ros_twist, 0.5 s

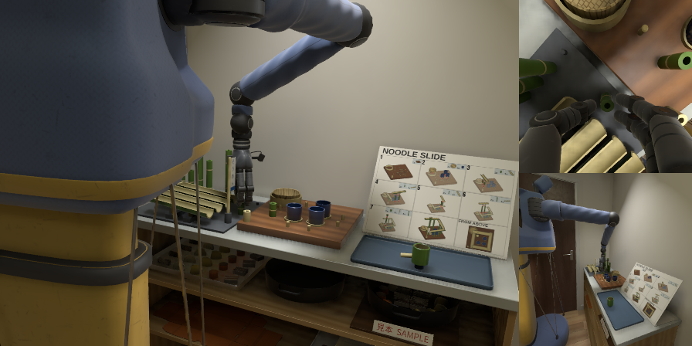R 714 -97 866, -4 -2 -100, -85 -52 4, 30, tips 0 -27 176, 15 25 178, -15 26 178. Base. Camera -751 -500 1341, 94 22 -24, 23 -97 3

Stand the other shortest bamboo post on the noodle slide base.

twist: {linear: {x: 0.000, y: -0.001, z: -0.016}, angular: {x: 0.00, y: 0.00, z: 0.00}}
gripper: {position: 0.021}
thumb: {thumb_x: 0.000, thumb_y: 0.007, thumb_z: 0.000}
index: {index_x: 0.000, index_y: -0.009, index_z: 0.000}
middle: {middle_x: 0.000, middle_y: -0.012, middle_z: 0.000}
cmd_vel: {linear: {x: 0.000, y: 0.000}, angular: {z: 0.000}}
